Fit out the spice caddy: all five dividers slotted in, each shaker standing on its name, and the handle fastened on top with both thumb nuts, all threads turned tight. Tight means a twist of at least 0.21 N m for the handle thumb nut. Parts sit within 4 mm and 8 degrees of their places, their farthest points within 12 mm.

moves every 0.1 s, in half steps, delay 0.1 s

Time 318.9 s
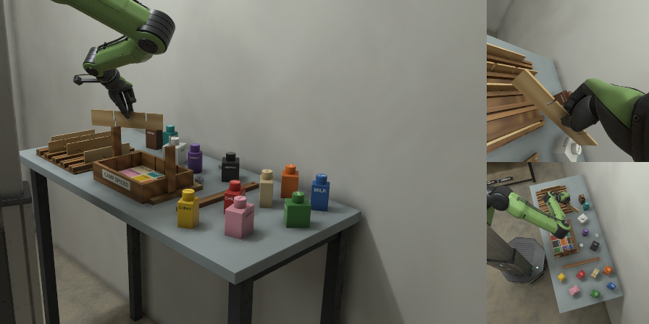C518 R413596660533594504510493599000t515539624i523553625m507553625r490543555e447525587

B451500494
B463500495
B479500497
hold
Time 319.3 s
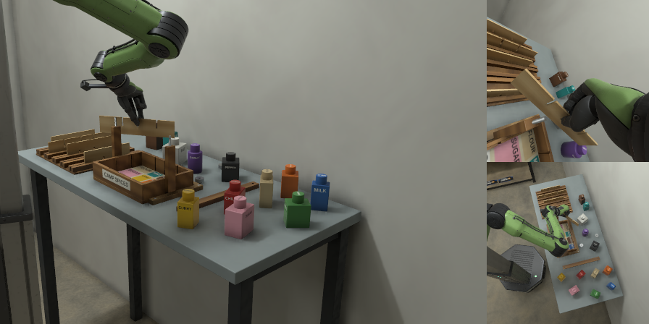C518 R424596639533594503511493599000t515539624i523553625m507553625r490543555e456525566

Ri499495498
R496504507498500499500
hold
R501498494
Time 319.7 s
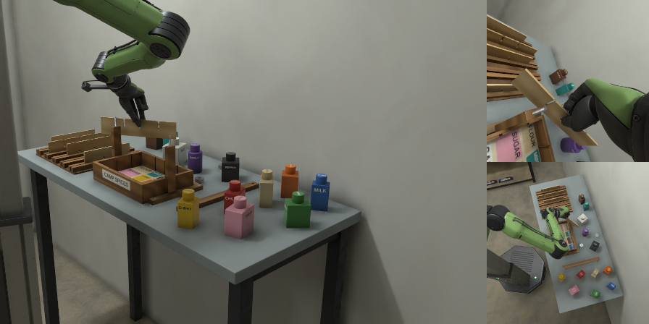C518 R425597639533594503512493599000t515539624i523553625m507553625r490543555e457525564

hold
hold
hold
R502500501500506500500
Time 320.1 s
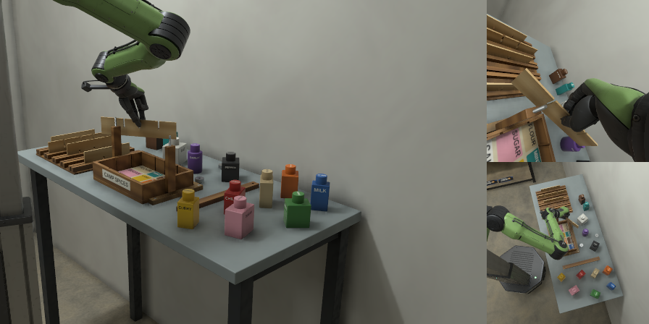C518 R425596637533594503512493599000t515539624i523553625m507553625r490543555e457525564

R509498496500512500500
R515498490502520501500
R520498486503526499500
R525498480501532498500
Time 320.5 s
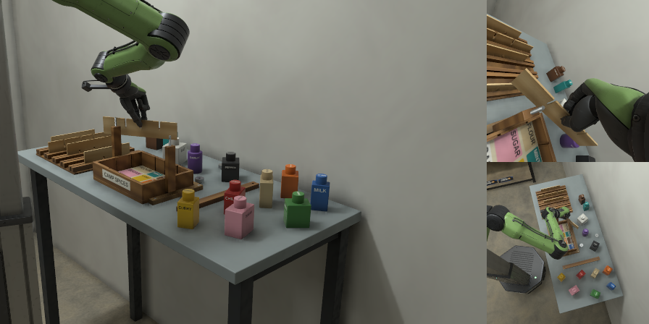C518 R427596637533594501519492598000t515539624i523553625m507553625r490543555e456526564

R528500472502536497500
R529502462502538497500
R530504453500540496500
R530510445499540497500
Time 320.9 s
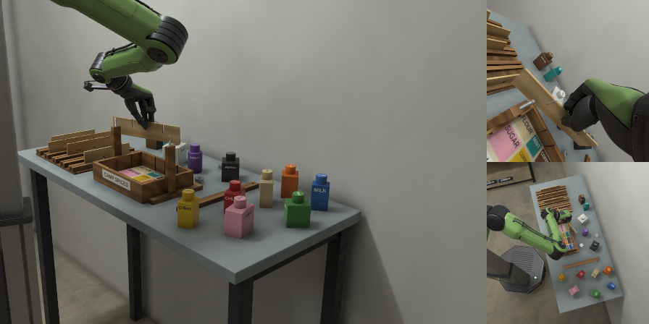C518 R432596631534594494543491590000t515539624i523553625m507553625r490543555e456527562

R527520442498538496500
R522532443496532500500
R515542451494524503500
R508542470495514504500
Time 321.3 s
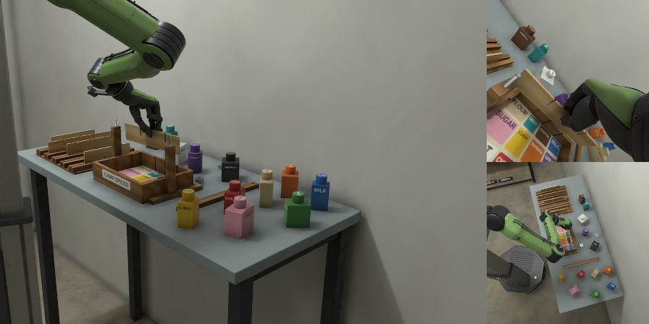C518 R438600619532593484564491576000t515539624i523553625m507553625r490543555e454531557

R505536487495506504500
R501522498
R499510502499500502500
hold
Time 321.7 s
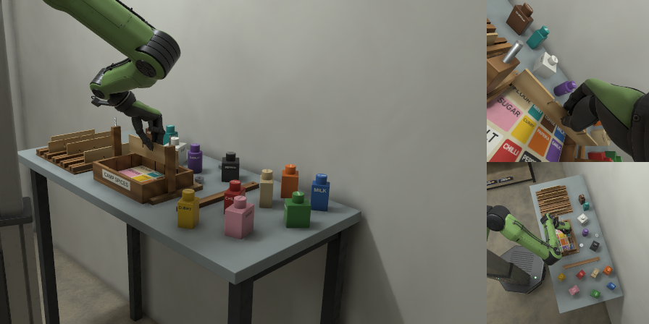C518 R439608615528594478570496572000t515539624i523553625m507553625r490543555e452535553

hold
R498498499
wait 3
R501500498502500501500
R504500498
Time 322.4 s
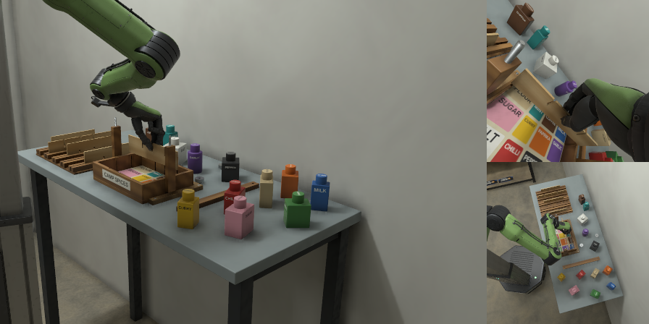C518 R439608615528594479570496572000t515539624i523553625m507553625r490543555e451535553

R502500497502500501500
R501500498
hold
hold
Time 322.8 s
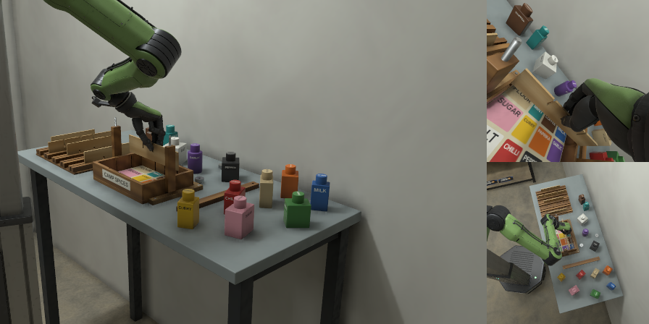C518 R439608615527594480570495572000t515539624i523553625m507553625r490543555e452534553

hold
R500504500
R500512500e500512500
R498520499e502520501
R498518499e502520501
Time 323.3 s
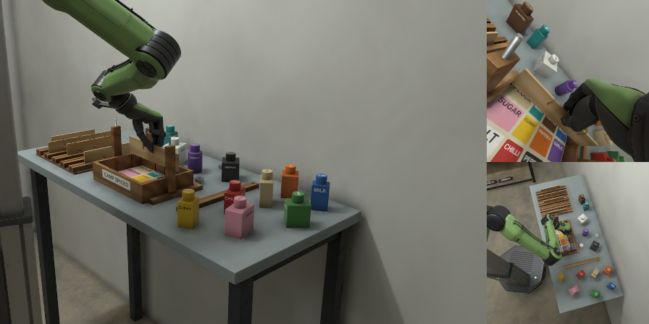C518 R439610615527594480570496572000t515539624i523553625m507553625r490543555e452535553

hold
hold
R499500502
hold
hold
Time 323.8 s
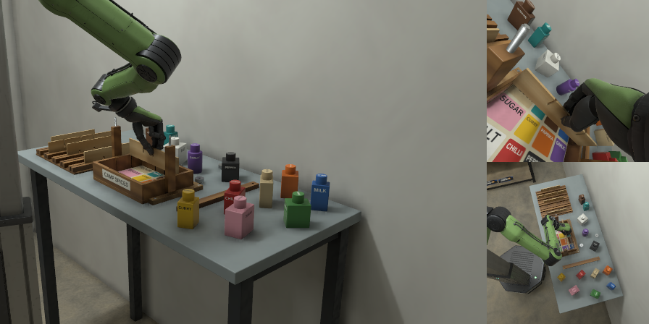C518 R439611615527594480570496572000t515539624i523553625m507553625r490543555e452537553

Rt501516494i499493497m499492496r500500501
R499500502498500499500t503529486i497486494m498486492r500499501
Rt505537479i496482491m498482488
R499500502498500499500m497481488
Ri496482491m496480488r500501500
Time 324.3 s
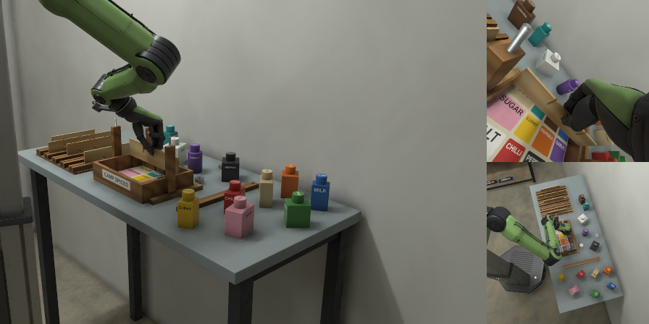C518 R439611615527594479570496572000t515540623i523553625m507553624r490542556e452538553

Rm498481488
hold
R497510501e500512500
R497526501e500528500
R497544501e498544499
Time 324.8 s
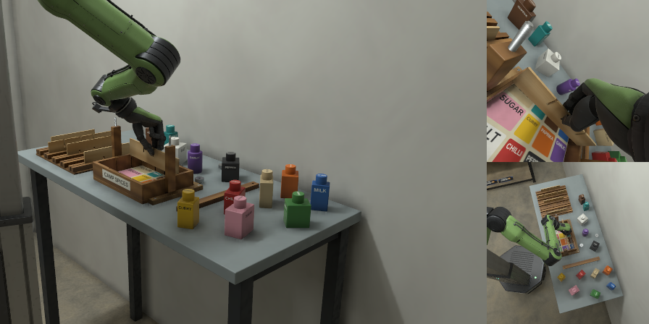C518 R439613615528594478570496572000t514541623i524553625m506553624r490543556e452538553

R498550503e498550499
R499548502e500548500
R499534502e500534500
hold
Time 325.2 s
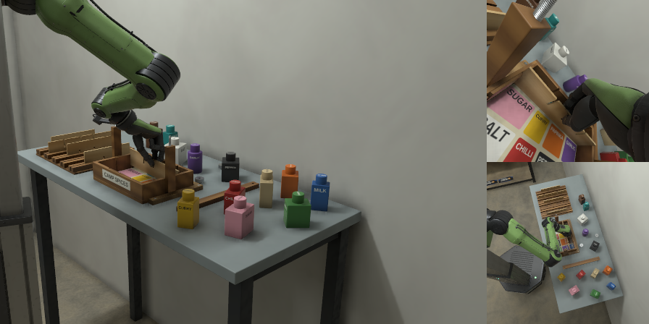C518 R439622615528594479570496572000t514541623i524553625m506553624r490543556e452547553

hold
Rt507536479m499481489r500500499
hold
hold
Rt505525489i496488495m499487494
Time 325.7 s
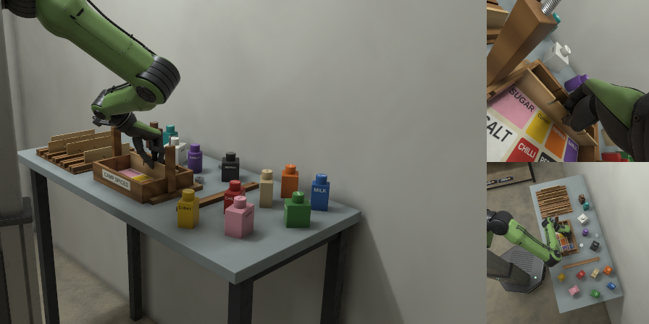C518 R439622615528594479570495572000t514541623i524553625m506553624r490543555e452549553

R500504500t501506498i499497499m500497499
R501502498t500499500i500501500m501501500r500500501
R503500499500500500500t501498500i501502500m503502500
R503494499501500498500t501497500i501503500m501503499
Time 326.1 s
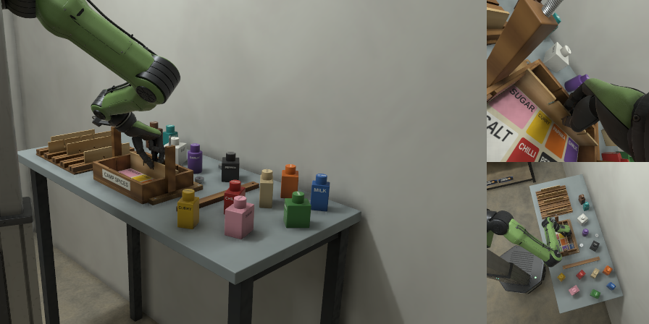C518 R439622615528594479569496572001t513539623i524555625m505555625r490543556e452549553

R501486498t501495500i500505500m501505500
R499476497503500495500t501493500i500507500m501507500r500498504
R498468499503498495500r500499505
R500464500502498492500r500499505
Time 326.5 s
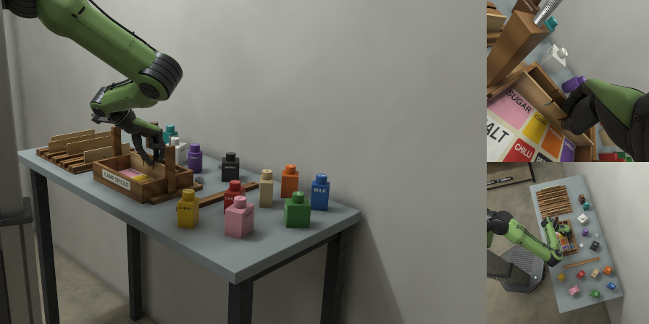C518 R439619615530593480569493572013t514533624i524560625m506561625r490542558e453547554

R498464499502498492500i500502500m500502500r500499505
R498472499503500495500r500499504
R498482499502500497500r500498504
R500492500t500500501r500499502
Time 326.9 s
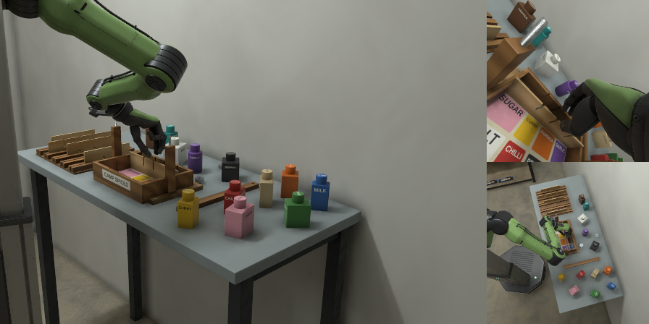C518 R439612615534592482568489572018t515531624i524563625m506563625r490541564e456543557

Ri499500500
hold
hold
R497486501501498498500
R494472506505496496500
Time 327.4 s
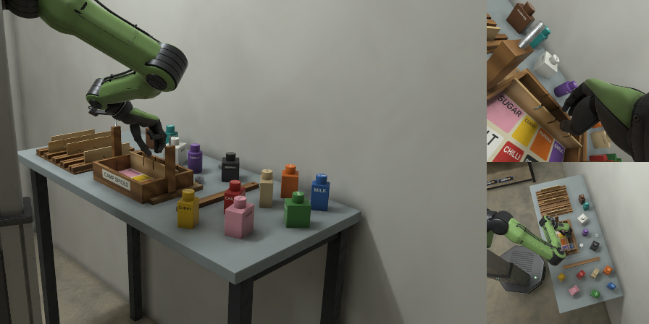C518 R439612615534592482568488572018t515530625i523563625m506563625r490540566e456542557

R487458518507490495500
R478450529509484496500t500499500
R468442544510476499500
R459442555513470501500
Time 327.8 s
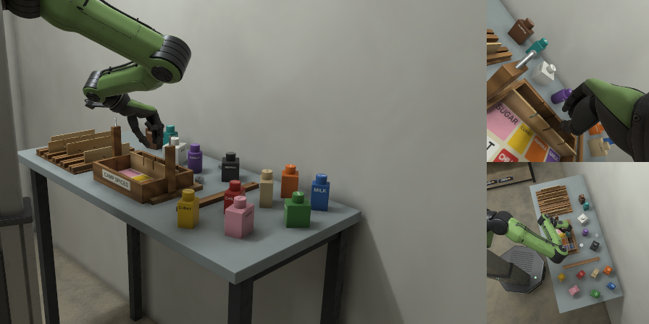C518 R437604618538592489563483576018t515530625i523563625m506563625r490540566e458537562

R455444562512468503500
R452448562512466503500i500501501
R451450564514466504500
R451450564514466504500i500501500m500501500
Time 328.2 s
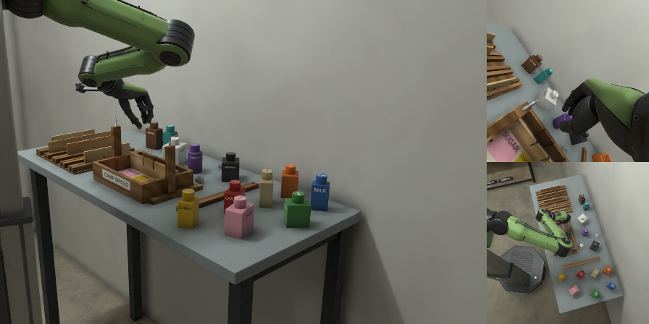C518 R428592631537593505545477586019t515530625i523563625m506563625r490540566e460528572

R450452566512466503500
R450454566512466503500
R448454565512466503500
R450456561511468504500
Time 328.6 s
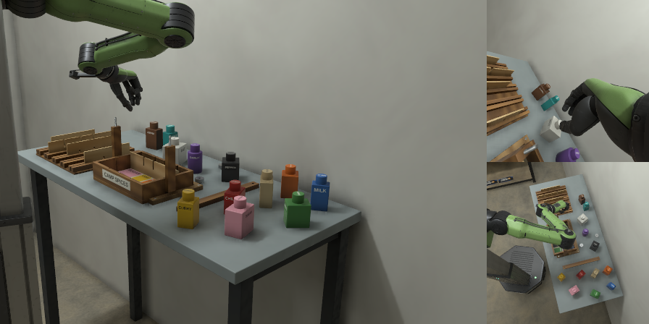C518 R418583645532592522524470592020t515530625i523564625m506564625r490540566e460518582

R462466550510476503500
R475478534506482501500
R484484523504488500500e493466524
R485482521504490500500e478408561
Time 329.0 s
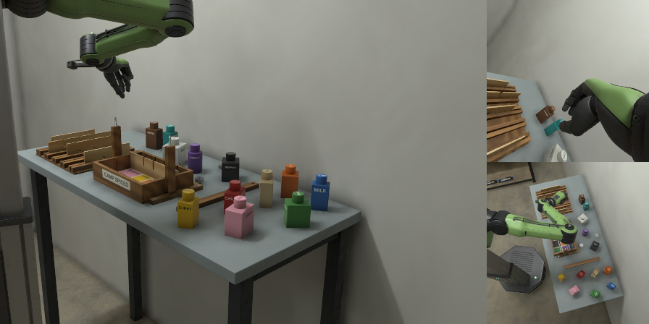C518 R410576655525591533507465593020t515530625i523564625m506564625r490540566e459513586

R481484521502490501500e472406564
R477486524502488501500e480444539
R484490516502492501500e494482510
Re500498500
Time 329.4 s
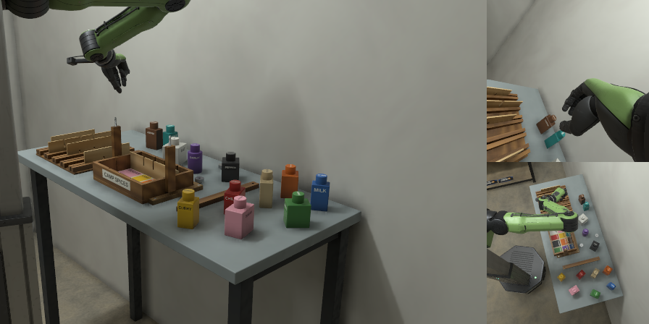C518 R406573660522590536500463593020t515530625i523564625m506564625r490540566e455498596

hold
hold
hold
B497500507
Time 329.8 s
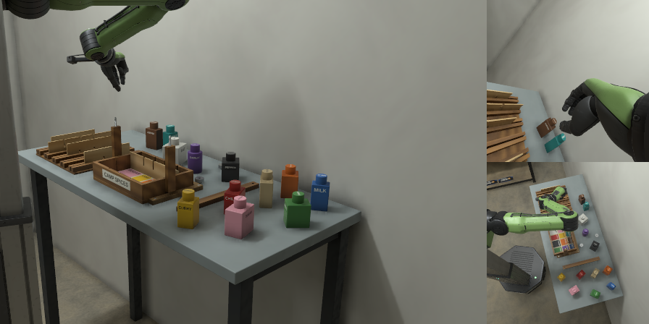C518 R405572661521590537499462592020t515530625i523564625m506564625r490540566e454498597

B489500523
B480499542
R499496497e493488508 B474499554
R498496496e491484511 B474499553
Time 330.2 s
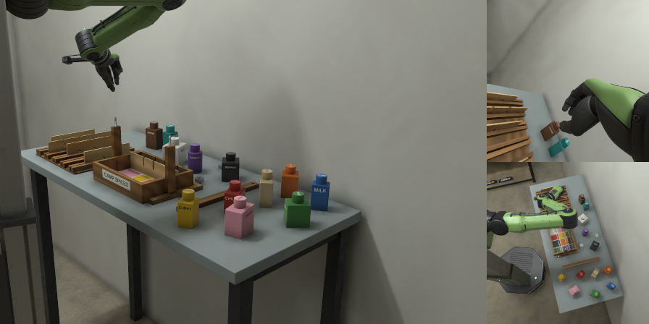C518 R399572661519590538493462592020t515530625i523564625m506564625r490540566e451498599

Re494490506 B479499542
B488500524
R501504503
R502504504
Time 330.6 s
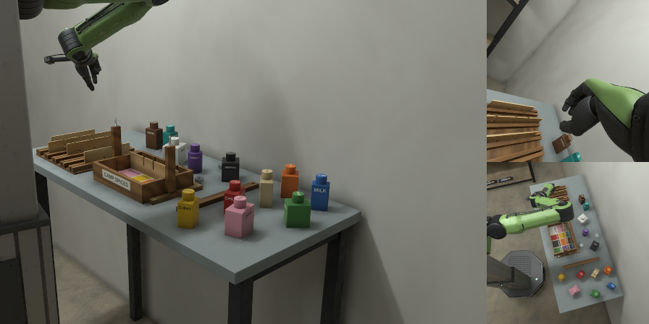C518 R385571657514590541482462591020t515530625i523564625m506564625r490540566e443496605

hold
hold
hold
hold
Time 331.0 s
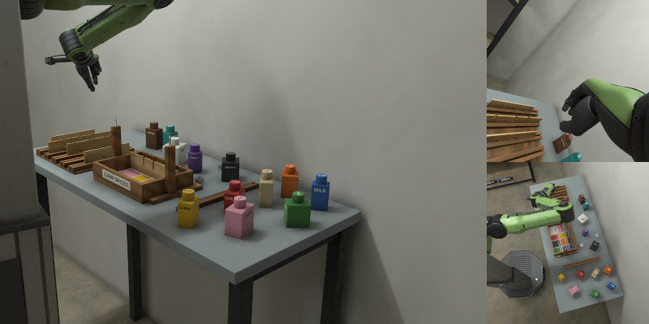C518 R385572658514590540482462591020t515530625i523564625m506564625r490540566e445498603

hold
hold
R500504500e500504500
R500512500e500514500
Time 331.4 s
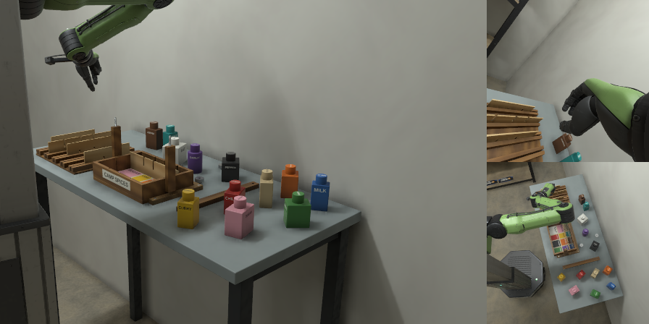C518 R385572658514590541482462591020t515530625i523564625m506564625r490540566e445498603

R498526499e500526500
R498538499e500538500
R500548500e493534508
R500558500e478518522
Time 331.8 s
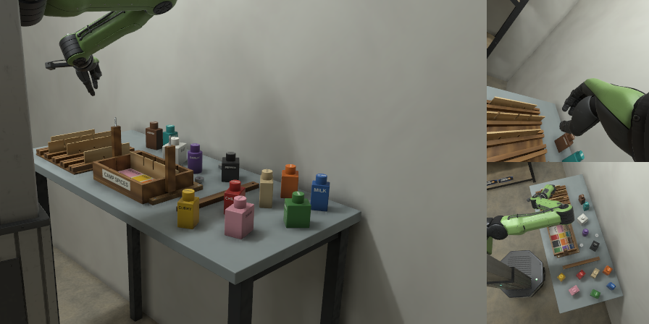C518 R385577658514590541482462591020t515530625i523564625m506564625r490540566e445502603

R500560500e474516524
R498554499e490536508
R499550497e499546502
R501548498e504550498
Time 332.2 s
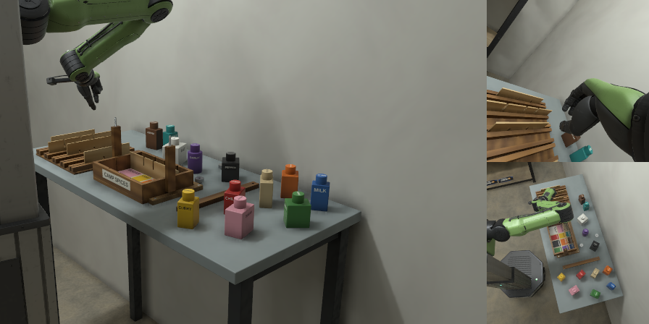C518 R385588658515591539482463591020t515530625i523564625m506564625r490540566e441508607

R501550498e496544502
R498548499e501548498
R498550499e500546500
R500550500e500546500
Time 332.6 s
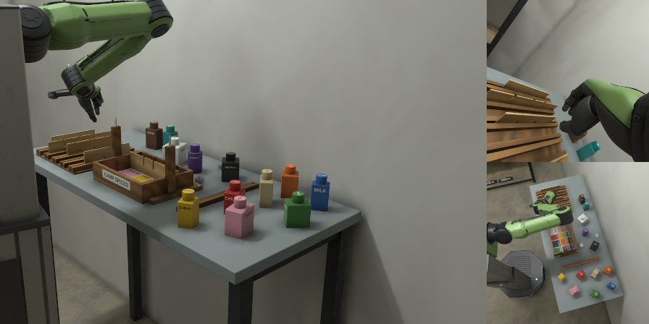C518 R385598658515591540483463591020t515530625i523564625m506564625r490540566e441518607

R500550500e501548498
R500548500e504550498
R498548499e505552496
R498546499e510556492
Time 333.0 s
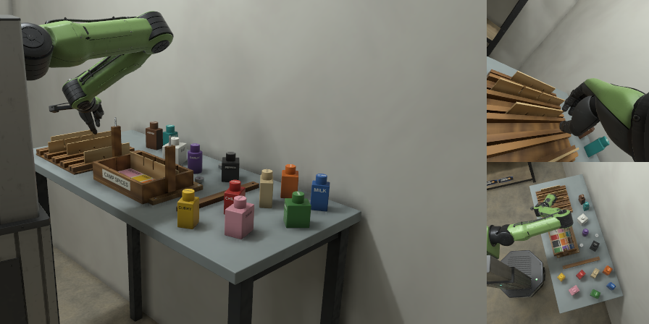C518 R385608658515591539483463591020t515530625i523564625m506564625r490540566e441528607

R498538499e521574480
R501528498e522566478
R501514498e512536488
Re502508497
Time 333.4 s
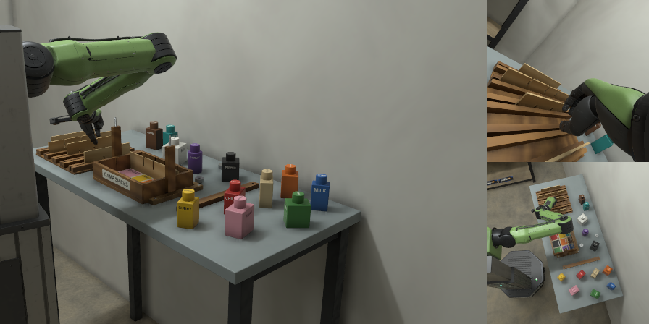C518 R385616658514590540482462591020t515530625i523564625m506564625r490540566e444541604

hold
hold
hold
R493498508500496500500
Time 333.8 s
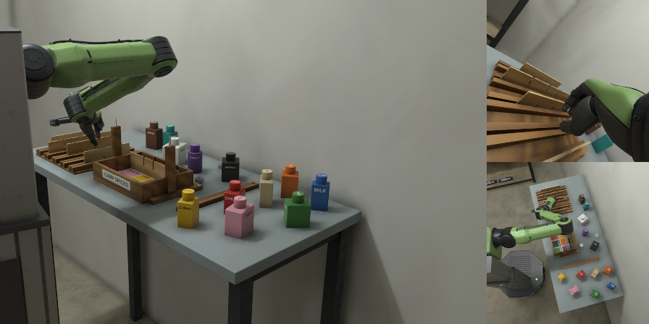C518 R385616658514590541482462591020t515530625i523564625m506564625r490540566e445542603

R484494516500490500500
R473490523499482502500
R466486531499476502500
R462482538498472503500
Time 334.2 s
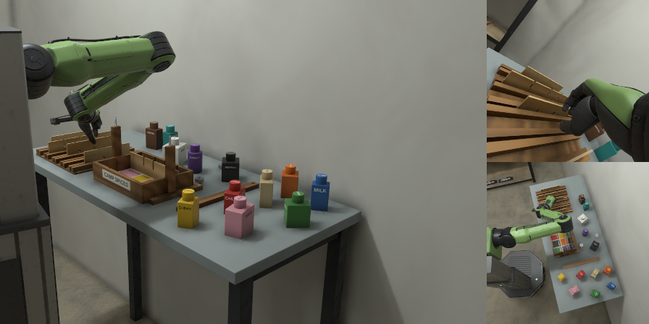C518 R382615660511590541476462590020t515530625i523564625m506564625r490540566e443539605

R459482543496468502500
R457484542495466501500
R462484541494466503500
R470486536492468502500
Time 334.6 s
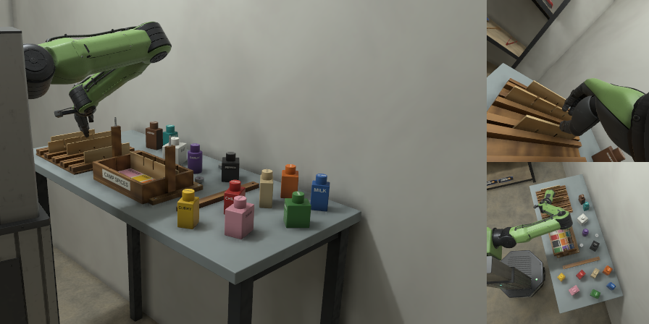C518 R374612669501591540458464583020t515530625i523564625m506564625r490540566e439532608

R477488531490470501500
R480490526487470499500
R484490523485470498500
R488492521484472495500
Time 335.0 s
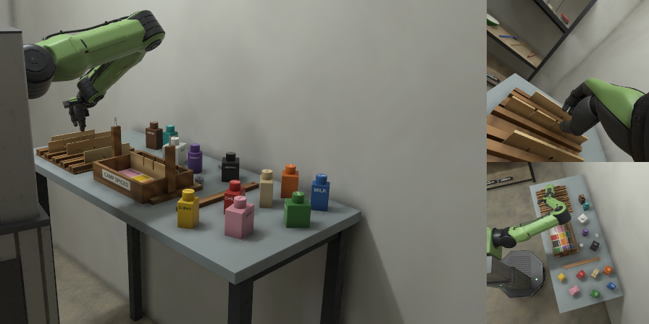C518 R368610675493594533441469575020t515530625i523564625m506564625r490540566e434525610

R493494517485474494500
R497504512485482489500
R499516509487490486500
R500522504492498486500
